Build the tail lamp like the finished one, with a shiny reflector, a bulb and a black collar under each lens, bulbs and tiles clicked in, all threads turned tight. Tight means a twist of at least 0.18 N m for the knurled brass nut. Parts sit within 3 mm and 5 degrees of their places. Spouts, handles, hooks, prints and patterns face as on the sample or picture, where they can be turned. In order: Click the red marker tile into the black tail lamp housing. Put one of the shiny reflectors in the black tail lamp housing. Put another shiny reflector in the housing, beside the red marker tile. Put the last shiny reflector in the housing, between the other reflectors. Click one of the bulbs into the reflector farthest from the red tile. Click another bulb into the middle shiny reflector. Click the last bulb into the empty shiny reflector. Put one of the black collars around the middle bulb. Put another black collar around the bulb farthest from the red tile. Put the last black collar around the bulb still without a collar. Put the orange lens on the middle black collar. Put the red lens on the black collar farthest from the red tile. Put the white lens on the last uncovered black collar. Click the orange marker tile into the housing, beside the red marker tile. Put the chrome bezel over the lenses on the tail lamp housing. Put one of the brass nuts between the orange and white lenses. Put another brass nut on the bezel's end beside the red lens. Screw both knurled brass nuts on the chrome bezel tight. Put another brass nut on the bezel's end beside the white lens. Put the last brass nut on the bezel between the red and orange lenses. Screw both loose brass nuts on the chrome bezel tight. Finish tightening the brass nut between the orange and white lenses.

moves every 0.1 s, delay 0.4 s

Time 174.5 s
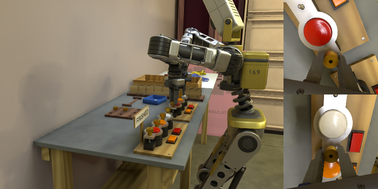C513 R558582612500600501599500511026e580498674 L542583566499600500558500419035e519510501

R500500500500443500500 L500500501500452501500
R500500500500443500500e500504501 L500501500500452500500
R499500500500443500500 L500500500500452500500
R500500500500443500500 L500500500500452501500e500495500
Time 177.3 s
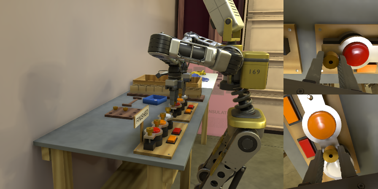C513 R557583612500600500427500568026e580504676 L542584566500600500576500565026e519509501

R501501499500558500500 L500500501500557499500
R501501499500558500500 L500500501500557499500e500500501
R501501499499557500500 L501500501500557499500
R500501499499557500500e500495498 L501500501500557499500
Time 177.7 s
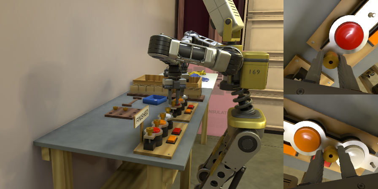C513 R557583612500600500491500600026e580502675 L542584566499600499600501497026e519510501

R500501499500557500500 L501500501500558499500
R500501499500557500500 L501500501500558499500
R500501499499553500500 L501500501500553499500
R500501499499534500500 L501500500500534499500e501499502
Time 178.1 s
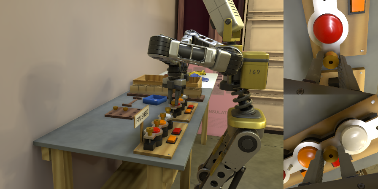C513 R557583612500600500569500573026e580500674 L542584566499600499565500424026e519510501

R500501499500513500500
hold
L501500500
R500500500500500500500
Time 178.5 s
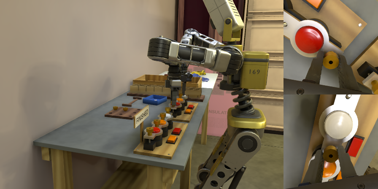C513 R558583612500600500600500501026e580499674 L542584566499600500489500401026e519511500

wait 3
R500500499500476500510 L501500500500477500510
R500501499500453500509 L501500500500454500509
R500501499500443500500e500504502 L500500500500443500500e500497502
R500500500499443500500 L500500500500443500500
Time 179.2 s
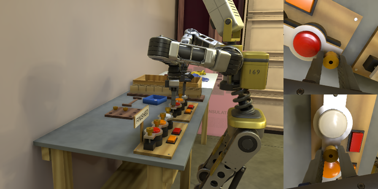C513 R558583612500600501600500498026e580499674 L542584566499600500488500401026e519511500

R500500500500443500500 L500500500500443500500
R500500500500443500500e499503501 L500500500500443500500
R500500500500442500500 L500500500500443500500
R500500500500443500500 L500500500500443500500e501496501
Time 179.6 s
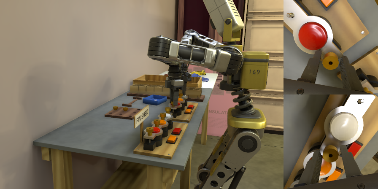C513 R558583611500600500581500559035e580501675 L542584566499600499549500413035e519510501

R500501500500443500500 L500500500500443501500
R500500500500443500500e500502501 L500500500500443501500
R500500500500443500500 L500500500500443500500
R500500500500443500500 L500500500501443500500
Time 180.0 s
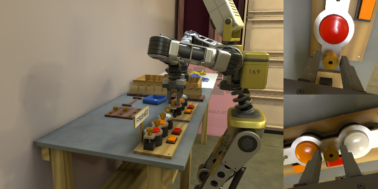C513 R558583611500600500510500599035e580503675 L542584566500600499598500478035e519509501

R500500500500443500500e501502501 L500500500500442501500e500496501
R500500500500443500500 L500500500500443501500
R500500500500443500500 L500500500500443500500
R500500500500443500500e500503501 L500500500500443500500e501496500
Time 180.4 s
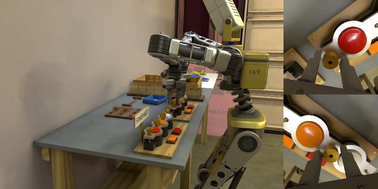C513 R558583611500600501433500574035e579505676 L542584566500600499582500558035e519508501

R500500500500443500500 L500500500500443500500
R500500500500443500500 L500500500500443501500
R500500500500443500500e500501500 L500500500500442501500
R500500500500450500487 L500500500500450500487
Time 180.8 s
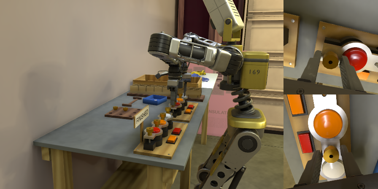C513 R558583611500600500400500500035e580506676 L542584566500600499512501599035e520507502

R500500500500489499500 L500500500500490500500e500499500
R500500500500531499500 L499500500500532500500
R499500500500553500500 L500500500500553500500e500500500
R499500500500557500500 L500500500500557500500
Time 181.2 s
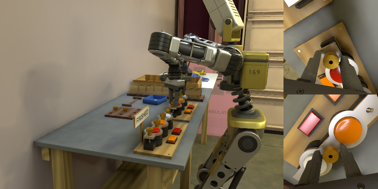C513 R558583611500600500432500427035e580506677 L542584566499600499434500576035e520506502

R500500500500557500500e500495498 L500500500500557499500
R500500500500557500500 L500500500500557499500
R500500500500557500500 L500500500500557500500
R500500500500558500500 L500500500500557500500e500502500
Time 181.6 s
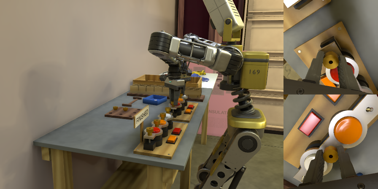C513 R558583611500600500408500461025e580506677 L542584566499600499472500596026e520506502

R500500500500558500500e500494498 L500500500500557500500
R500500500500557500500 L500500501500557500500
R501500500500557500500 L500500501499557500500
R501500500500557500500 L500500501499558500500
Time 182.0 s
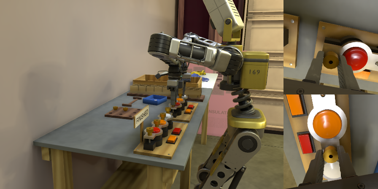C513 R557583611500600500409500542025e580505676 L542584566500600500553500585026e519508501

R501501499500557500500e499496497 L500500501500558500500e499501500
R501501499500557500500 L500500501500557499500
R501501499500557500500 L500500501500557499500
R501501499500557499500e499496498 L501500501500557499500e500502500
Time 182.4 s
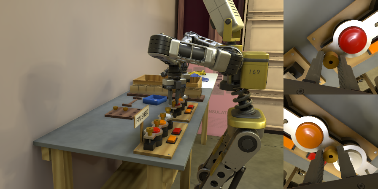C513 R557583612500600500471500596025e580504676 L542584566500600499598501518026e519509501

R501501499499557500500 L501500501500557499500
R501501499499557500500 L501500501500557499500
R501501498499557500500e499495497 L501500501500557499500e500501500
R500501498500553500500 L501500500499554499500
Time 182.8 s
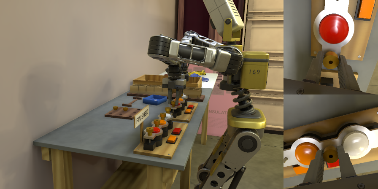C513 R557583612500600501552500585025e580502675 L542584566499600499579500439026e519510501

R500501498499534500500 L501500500499534499500
R500501498499513500500 L501500500500513499500
hold
hold
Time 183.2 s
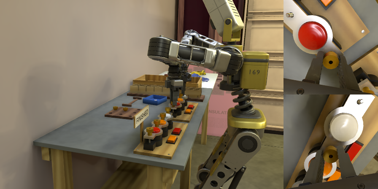C513 R558583612500600501598500519025e580500674 L542584566499600500508500400026e519511501

R500500500500500500500
hold
hold
hold
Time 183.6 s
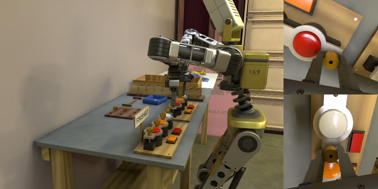C513 R558583612500600501600500498025e580500674 L542584566499600500487500401026e519511500

R500500499499476500510 L501500500500477500510
R500500498499452500500 L501500500500453500508
R500501499500443500500e499504501 L501500500500443500500e500497501
R500501500500443500500 L500500500500443500500
R500500500500443500500 L499500500500443500500
R500500500500443500500e500502501 L499500500500443500500
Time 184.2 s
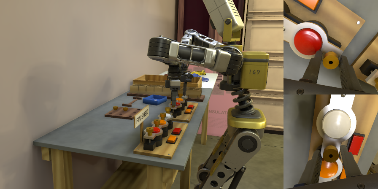C513 R558583611500600500591500541035e580501675 L542584566499600499530500405034e519511501

R500500500500443500500 L500500500500443500500
R500500500500443500500 L500499500500443501500e501494502
R500500500500443500500 L500499500500443501500
R500500500500443500500 L500500500500443501500
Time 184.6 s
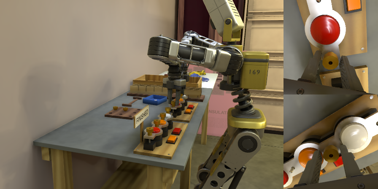C513 R558583611500600500541500591035e580502675 L542584566500600499586500449034e519510501

R500500500500443500500e500502501 L500501500501443500500
R500500500500443500500 L500501500501443500500
R500500500500443500500 L500500500500442500500e501495501
R500500500500443500500 L500500500500442500500
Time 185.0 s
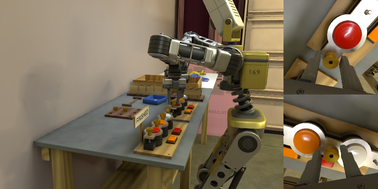C513 R558583611500600500450500587035e579504676 L542584566500600499592501539034e519509501

R500500500500443500500e500502501 L500499500500443501500
R500500500500443500500 L500500500500443500500
R500500500500443500500e501500502 L500500500500443500500
R500500500500443500500 L500500500500443500500
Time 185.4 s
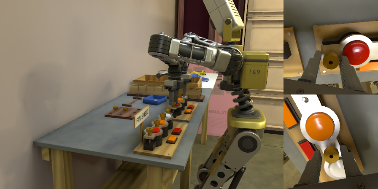C513 R558583611500600500402500521035e579506676 L542584566500600500532500595034e519508501

R500500500500442500500 L500500500500443500500e501495502
R500500500500450500484 L500500500500451500485
R500500500500489500500 L500500500500489500500
R500500500500532500500e500498499 L500500500500531500500
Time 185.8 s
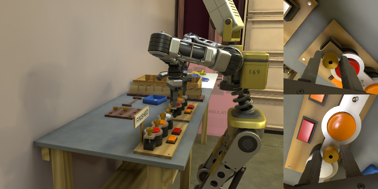C513 R558583611500600500413500450035e579506676 L542584566500600500460500592034e520507501

R500500499500553500500 L500500500500553500500
R500500499499557500500e500497498 L500500500500557500500
R500500499499557500500 L500500500500557500500
R500500499500557500500 L500500500500557500500e500500501
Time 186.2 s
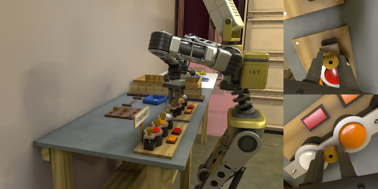C513 R558583612500600501424500435025e580507677 L542584566500600500444500583026e520506502

R500500500500557500500 L500500500500558500500
R500500500500557500500e500496498 L500500500500558500500
R500500499500558500500 L500500500499557500500
R500500499500555500500 L500500500499554500500
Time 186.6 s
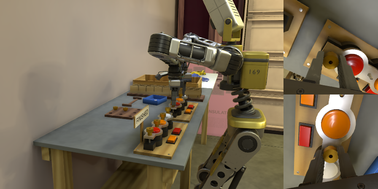C513 R558583612500600500403500523025e579506676 L542584566500600500534500594026e519508501

R500500499500542500500 L500500500499542500500
R500500499500527500500e500496499 L500500500500528500500
R500500499500520500500 L500500500500520500500e500499500
R500500499500519500500 L500500500500519500500
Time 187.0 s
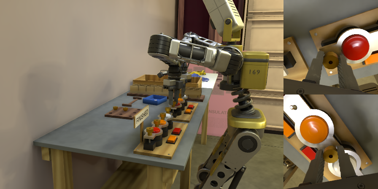C513 R557583612500600500449500586025e579505676 L542584566500600500591500541026e519509501

R500500499500519500500 L500500500500519500500
R500500499500521500500 L500500500500521500500
R500500499500534500500 L500500500500534500500
R500500499500548500500 L500500500499548500500e500498502
